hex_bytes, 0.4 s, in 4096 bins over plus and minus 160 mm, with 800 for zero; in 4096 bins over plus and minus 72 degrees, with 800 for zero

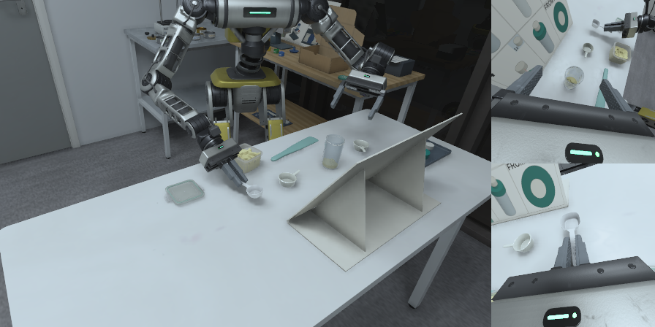R 11 558 769, 62 47 -62, -73 6 -68, 10. L 342 415 963, -47 64 -60, -79 0 61, 110. Base. Camera 602, 2 55 84, 100 -4 0

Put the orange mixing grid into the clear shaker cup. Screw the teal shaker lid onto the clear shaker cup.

6F987188C7E880E7C6FFD80080080080080080000B800800800
